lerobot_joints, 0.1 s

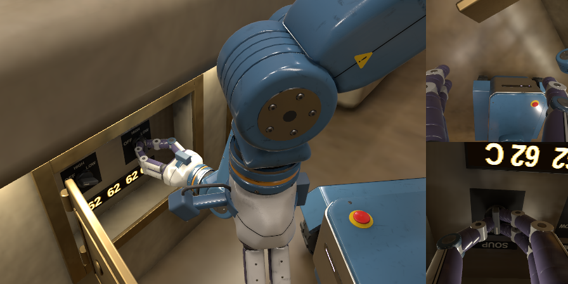R joints 93 -15 77 60 83 -108, 665 -281 336, 71 -70 0, 70 71 -10, 3, tips 0 -11 145, 12 9 146, -12 9 147. L joints 154 -11 101 17 -53 86, 516 156 518, -3 -7 -100, 2 -100 6, 126, tips 0 75 145, 12 -74 147, -12 -74 147. Torso joints 199. Camera 590 406 891, -9 -78 -62, -99 10 1
{"right_j1.pos": 92.6, "right_j2.pos": -14.9, "right_j3.pos": 77.4, "right_j4.pos": 60.3, "right_j5.pos": 82.6, "right_j6.pos": -107.8, "right_grip.pos": 3, "right_thumb_x.pos": 0.0, "right_thumb_y.pos": -11.2, "right_thumb_z.pos": 144.7, "right_index_x.pos": 11.5, "right_index_y.pos": 9.2, "right_index_z.pos": 146.5, "right_middle_x.pos": -11.5, "right_middle_y.pos": 9.3, "right_middle_z.pos": 146.5, "left_j1.pos": 153.7, "left_j2.pos": -10.7, "left_j3.pos": 101.3, "left_j4.pos": 16.7, "left_j5.pos": -53.4, "left_j6.pos": 85.5, "left_grip.pos": 100, "left_thumb_x.pos": 0.0, "left_thumb_y.pos": 75.1, "left_thumb_z.pos": 145.4, "left_index_x.pos": 11.5, "left_index_y.pos": -74.0, "left_index_z.pos": 146.6, "left_middle_x.pos": -11.5, "left_middle_y.pos": -74.0, "left_middle_z.pos": 146.6, "t1.pos": 198.6}

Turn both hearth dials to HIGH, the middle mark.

{"right_j1.pos": 92.3, "right_j2.pos": -15.0, "right_j3.pos": 77.0, "right_j4.pos": 60.3, "right_j5.pos": 82.9, "right_j6.pos": -101.3, "right_grip.pos": 0, "right_thumb_x.pos": 0.0, "right_thumb_y.pos": 19.7, "right_thumb_z.pos": 124.5, "right_index_x.pos": 11.5, "right_index_y.pos": -16.1, "right_index_z.pos": 132.1, "right_middle_x.pos": -11.5, "right_middle_y.pos": -16.1, "right_middle_z.pos": 132.1, "left_j1.pos": 153.6, "left_j2.pos": -10.7, "left_j3.pos": 101.3, "left_j4.pos": 16.7, "left_j5.pos": -53.3, "left_j6.pos": 85.5, "left_grip.pos": 100, "left_thumb_x.pos": 0.0, "left_thumb_y.pos": 75.1, "left_thumb_z.pos": 145.4, "left_index_x.pos": 11.5, "left_index_y.pos": -74.0, "left_index_z.pos": 146.6, "left_middle_x.pos": -11.5, "left_middle_y.pos": -74.0, "left_middle_z.pos": 146.6, "t1.pos": 198.8}
